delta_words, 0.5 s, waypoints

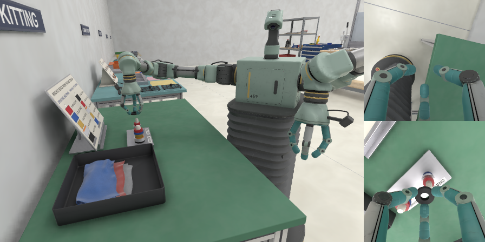R -255 343 1034, 0 100 0, 85 0 52, 30, tips 0 -22 146, 21 11 146, -20 12 146. L 350 341 571, -9 99 -14, -55 -17 -82, 38, tips 0 27 146, 23 -13 146, -23 -13 146. Base. Camera 481, -2 37 93, 100 5 0

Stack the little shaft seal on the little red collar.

R right 4 down 7 away 10 tipaway 0 close 18t500506498i491495496m510496496 L right 0 tipaway 0 close 1t500501500i500500500m500500500
